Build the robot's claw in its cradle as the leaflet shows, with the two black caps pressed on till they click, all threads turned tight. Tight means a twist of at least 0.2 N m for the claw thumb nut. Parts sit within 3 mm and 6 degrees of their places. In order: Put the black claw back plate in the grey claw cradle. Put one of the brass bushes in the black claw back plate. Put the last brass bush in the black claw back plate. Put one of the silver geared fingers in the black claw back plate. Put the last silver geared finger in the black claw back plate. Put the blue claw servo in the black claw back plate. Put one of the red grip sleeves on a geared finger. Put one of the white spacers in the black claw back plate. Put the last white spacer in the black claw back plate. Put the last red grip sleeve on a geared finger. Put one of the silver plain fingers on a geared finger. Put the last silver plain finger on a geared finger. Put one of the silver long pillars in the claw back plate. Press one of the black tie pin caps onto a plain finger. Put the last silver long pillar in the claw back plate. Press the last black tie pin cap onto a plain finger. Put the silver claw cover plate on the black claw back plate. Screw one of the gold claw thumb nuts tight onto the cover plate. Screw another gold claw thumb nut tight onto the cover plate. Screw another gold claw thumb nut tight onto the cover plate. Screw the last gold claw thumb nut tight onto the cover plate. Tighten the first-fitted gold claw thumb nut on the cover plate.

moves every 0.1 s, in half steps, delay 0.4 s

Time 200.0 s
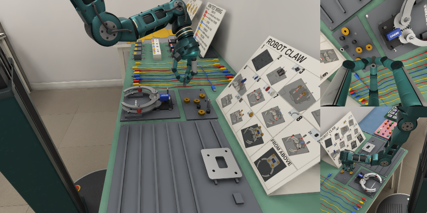C536 R516590416501600500444501583008t500487652i511506653m489506653e453536394

R490510503
R499510502
hold
hold
hold
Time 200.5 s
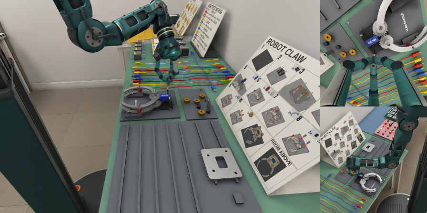C536 R502591418501600500445501583008t500487652i511506653m489506653e443539390

hold
R500504500
R500506500
R500506500
R500506500i490493494m510493494
R500508500m510493494
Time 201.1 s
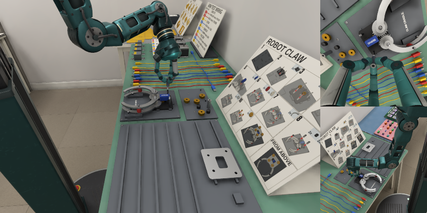C536 R502592418500600500445500583008t500487652i511506653m489506653e443539390

R500508500m510493494
R500506500501500498500m510493494
R498506499m510493494
R498508499501500496500m510493494
R498510499i490493494m510493494
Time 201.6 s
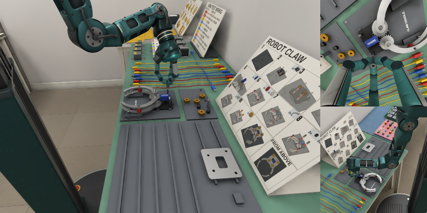C536 R502594418500600500445500583008t500487652i511506653m489506653e442540390

R497512500501500496500i490493494m510493494
R499512502i490493494m510493494
R500512500i490493494m510493494
R501510498i490493494m510492494
R500510500i490493494m510492494
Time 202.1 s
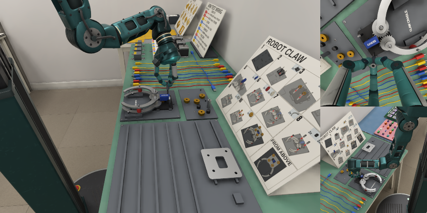C536 R502596418502600500445501583008t500487652i511506653m489506653e441540389

R500512500i490493494m510492494
R500512500i490493494m510492494
R500510500i490493494m510492494
R500510500i490493494m510492494
R500510500i490493494m510492494
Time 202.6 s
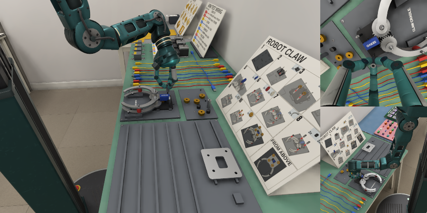C536 R502599418504600501445501583008t500487652i511506653m489506652e441540388

R500510500i490493494m510492494
R500510500i490493494m510492494
R500512500i490493494m509492494
R500512500i490493494m509492494
R500510500i490493494m509492494
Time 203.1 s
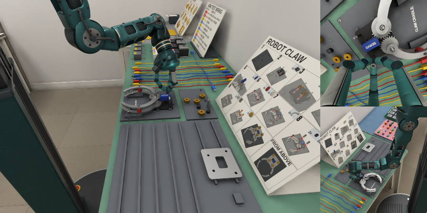C536 R502602418504600501445501583008t500487652i511506653m489506653e441540389

R500508500i490493494m510492494
Ri490493494m510492494
Ri490493494m509492494
Ri490493494m509492494
Ri490493494m509492494
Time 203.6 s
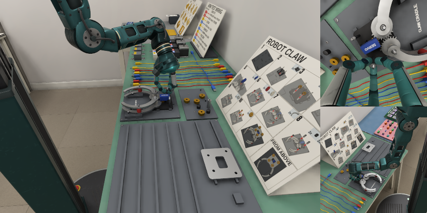C536 R502605418504600501445501583008t500487652i511506653m489506652e441540389

Rt500504498i495496497m505496497
Rt500499500i499500500m501500500
Ri501500500m499500500
Rt500499500i501501500m499501500
Rt500498500i502501500m498501500
Rt500497500i502501500m498501500
Ri502501500m498501500
Ri502501500m498501500
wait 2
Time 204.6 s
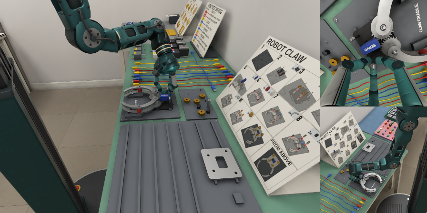C536 R502605418504600501445501583014t500485652i513507653m487508653e441540389

R500492500i501500499
R500480500
R501466498t500498500i502501500m498501500
R501454498i502501500
R510456493500502500500
R527470482499506502500
R547486472499510502500
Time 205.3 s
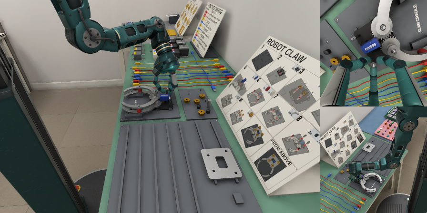C536 R502603418504600501445501583018t500483652i515509652m485509653e441540389

R563496463500512503500
R572508458500514503500
R577522454499514502500
R574538454499514502500
R570548456499514502500
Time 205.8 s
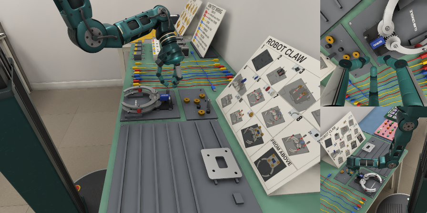C536 R507595415503600500448501585022t500481653i517510652m483510653e444539389

R558548463499512502500
R543538474500508500500
R524522487
R508508496500502497500
hold
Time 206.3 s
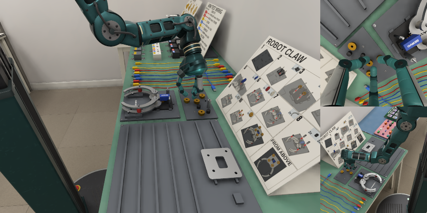C536 R526602403500600500459500591022t500481653i517510652m483510653e459535392

hold
R500500500
R503504500
R502508501
R500510500
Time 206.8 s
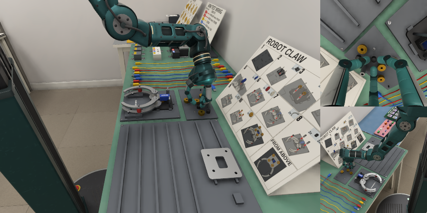C536 R532607399500600500463500593022t500481653i517510652m483510653e466532393

R498512499
R500510500
R500510500
R500510500
hold
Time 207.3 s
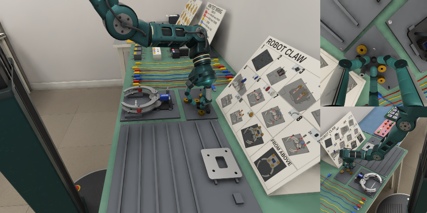C536 R532609399500600500463500593022t500481653i517510652m483510653e466532393

R500502500
Rt500502500i498499500m503498499
Rt500505500i496498500m505497499
Rt500505500i496498500
Rt500505500i496497500m504498500
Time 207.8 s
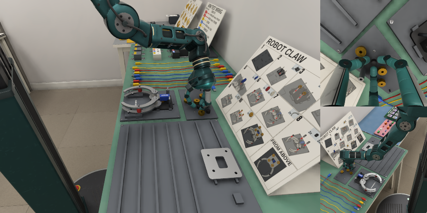C536 R532611399500600500463500593022t500481653i517510652m483510653e467531393

Rt500505500i496497500m504498500
Rt500503498i496497498m504498498
Rt500513493i483490490m516491490
Rt500521486i473484479m526485479
Rt500525484i469482474m530483475
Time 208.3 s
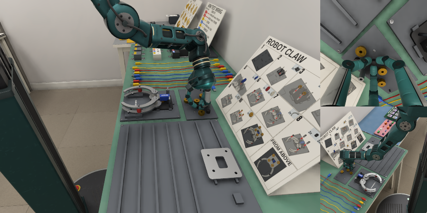C536 R532611399500600500463500593013t500486653i513508653m487507653e467531393

Rt500524485m529483477
hold
hold
R499482502
R496462502
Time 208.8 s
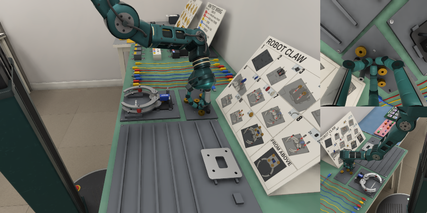C536 R532611399500600500463500593008t500489651i512507652m490506651e467531393

R480444508500496500500
R458432517499490502500
R434438527499486502500
R419452536500484500500
R409474539500480500500
R406490539500480503500
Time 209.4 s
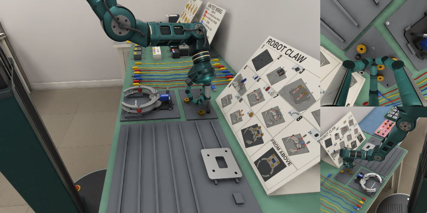C536 R531604400501600500462500593008t500489651i512507652m490506651e463533392

R405500541500480503500
R405502541502480501500
R406502539502480501500
R407500542500480503500
R407500542500480503500
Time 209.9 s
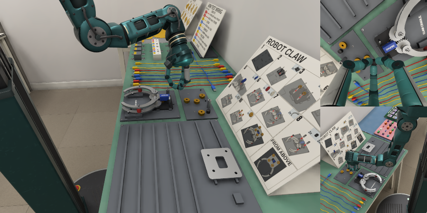C536 R510594409501600500448501586008t500489651i512507652m490506651e445539388

R411502540502480501500
R423508533502482501500
R438512525500486503500
R462516515500492503500t500523486m528485478
R484518508
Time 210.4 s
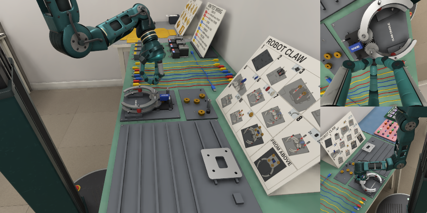C536 R485594420500600500434501575008t500489651i512507652m490506651e432541382

hold
R500504500
R500500500
hold
R500500500
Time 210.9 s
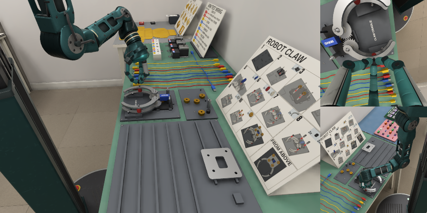C536 R472597425500600500426500567008t500489651i512507652m490506651e430541378

R500504500
R502506501
R502508501
R500508500
R500508500i469482474m528485478
R500508500m528485478
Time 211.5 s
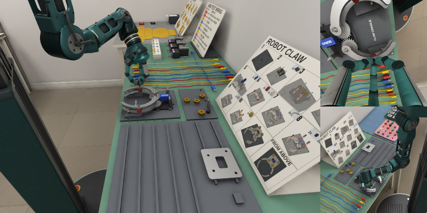C536 R472598426500600500426500568008t500489651i512507652m490506651e430541378

Rm528485478
Rm529485478
Rm529485478
Rm529485478
Rm529485478
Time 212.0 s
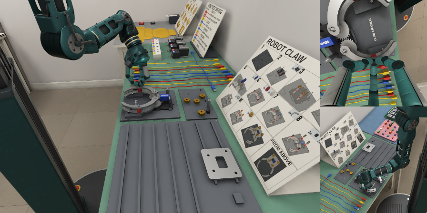C536 R472600426500600500426500567008t500489651i512507652m490506651e430541378

R501504498t500522486m529485478
R501506498m529485478
R500508500m529485478
R500506500m529485478
R500508497m529485478
R501510498m529485478
Rm529485478
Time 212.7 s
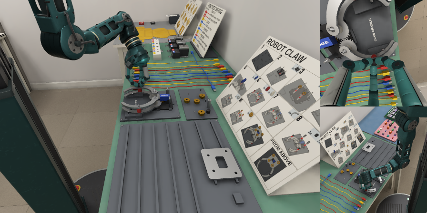C536 R472600426500600500426500567008t500488651i512507652m490506651e430541378

Rm529485478
R498504499i469483474m529485478
R498500499i469483474m529485478
R501496498i469483474m529486478
R501494498i469483474m529486478
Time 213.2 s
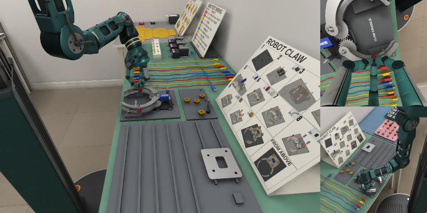C536 R472601426500600500426500568008t500489651i512507652m489506651e430541378

Ri469483474m529486478
Ri469483474m529486478
Ri469483474m529486478
Ri469483474m529486479
Rt500526483i465481468m532483473
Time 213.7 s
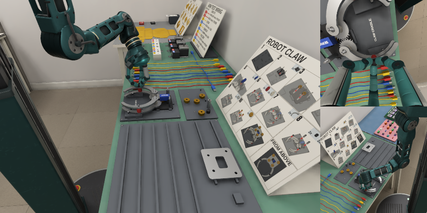C536 R472600426500600500426499568008t500488651i512507652m490506651e430541378

Rt500528480i463479464m535482469
R498500499t500522486i469483475m529485478
Rt500508496i488493493m511495494
Rt500499500i501500500m499500500
R500500500t500499500m499501500
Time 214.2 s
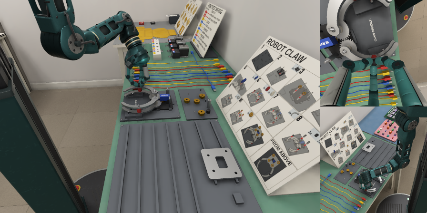C536 R472600426500600500426499568008t500489651i512507652m490506651e430541378

Rt500498500i501501500m499501500
Rm499501500
Ri501500499
hold
R500498500m500500499
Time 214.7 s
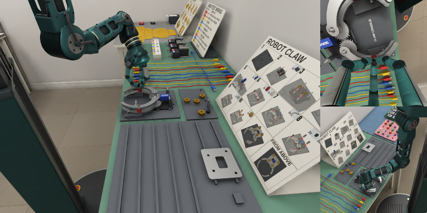C536 R472600425500600500426500568013t500486652i514508652m488507651e430541378

R500488500
R500476500t500499500
R501472498t500498500i501500501
R508474496t500497500i501501501m498501501
R530484489500504500500t500497501
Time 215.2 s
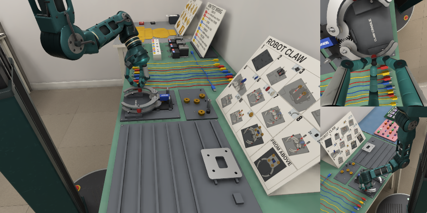C536 R472600426500600500426500568015t500485652i514508651m486508651e430541378

R552496482500508500500
R574502474498510499500m498501501
R588502469498512499500
R595500466500514500500
R596500465500514500500
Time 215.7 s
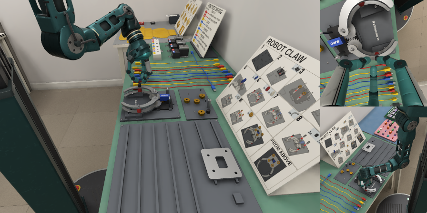C536 R476594424500600501427499569019t500482652i515509652m485509651e430541379

R597500466500514497500
R597500466500514497500
R596500465498514499500
R597500466498514499500
R597502466498514499500
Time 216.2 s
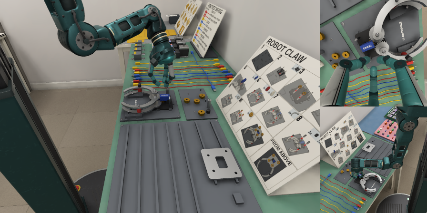C536 R499594415499600501436499577020t500481653i515509652m484509652e437541385

R596506468500514497500
R592518467500512497500
R582528470498512499500
R562528478498510499500
R542524486500506497500
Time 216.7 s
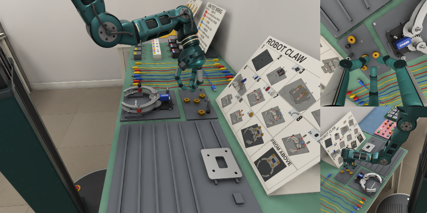C536 R525595406499600500446499584020t500481653i515509652m484509652e455537391

R520514492
R506504499
hold
R499500502500500500500
hold
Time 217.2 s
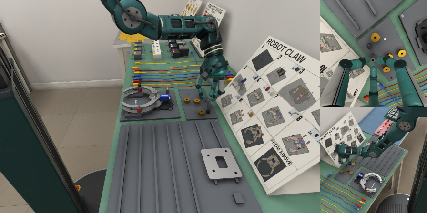C536 R542601400499600500454500589020t500481653i515509652m484509652e473528394

hold
hold
R500504500
R498510499
R500512500
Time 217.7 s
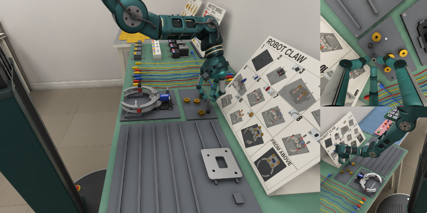C536 R542601400500600500454500589020t500481653i515509652m484509652e474528394

R500512500
R500510500
R500510500
R500512500
R500512500
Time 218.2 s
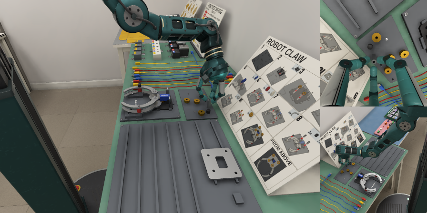C536 R542603400500600500454500589020t500481653i515509652m484509652e474527394

R500510500
R502506501
hold
hold
Rt500501500i499500500m501500500
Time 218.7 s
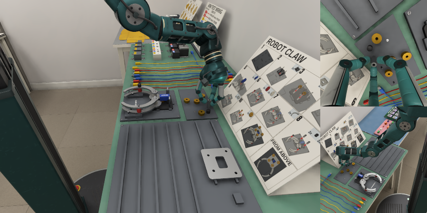C536 R542606400500600500454500589020t500481653i515509652m484509652e475526395

Rt500505500i496498500m504498500
Rt500505500
Rt500505500i496498500m504498500
Rt500505500i496497500m504498500
Rt500501500i499500500m502499500
Rt500503498i495497497m504498497
Rt500506496i491495494m508495495
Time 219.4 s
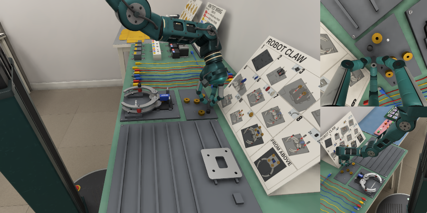C536 R542607400500600500454500589014t500485653i513508653m486508652e476526395

Rt500509495i489493493m511494494
hold
hold
R500482500
R496462499
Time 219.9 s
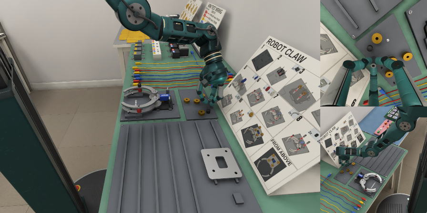C536 R542607400500600500454500589010t500487652i511506652m488507652e476526395

R480444501
R458434500500502500500
R435440498
R418456498
R408476499499502502500
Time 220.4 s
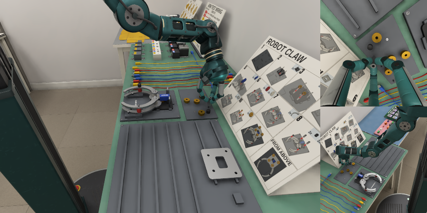C536 R542603400500600500454500589009t500488652i511506652m488507652e474527394

R405492499499504502500
R405500499
R412502499502502501500
R430502499
R448504500
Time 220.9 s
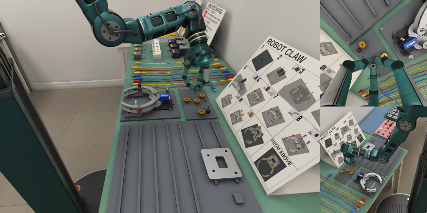C536 R525590400501600500455500589009t500488652i511506652m489507652e456536390

R473506500499502502500
R490510500
R500508500
hold
hold
